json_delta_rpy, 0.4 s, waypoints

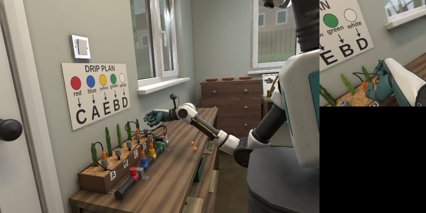R 685 -234 157, 61 65 -46, 78 -59 20, 14, tips 17 27 106, 17 67 108, 7 44 74, -10 40 66, -21 39 59. Base. Camera 165 540 409, 48 -86 -18, -88 -47 -8

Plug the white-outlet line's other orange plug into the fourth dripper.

{"arm": {"position": {"x": -16.1, "y": -19.2, "z": 21.9}, "rotation": {"roll": -9.5, "pitch": 18.5, "yaw": -23.9}, "thumb": {"thumb_x": -0.1, "thumb_y": -0.1, "thumb_z": 0.0}, "index": {"index_x": -0.6, "index_y": 0.4, "index_z": 0.0}, "middle": {"middle_x": 0.0, "middle_y": 0.0, "middle_z": 0.1}, "ring": {"ring_x": 0.0, "ring_y": -0.1, "ring_z": -0.3}, "little": {"little_x": 1.0, "little_y": -0.1, "little_z": -0.3}}, "base": {"forward": -0.1, "left": 0.2, "turn_left": 0.0}}
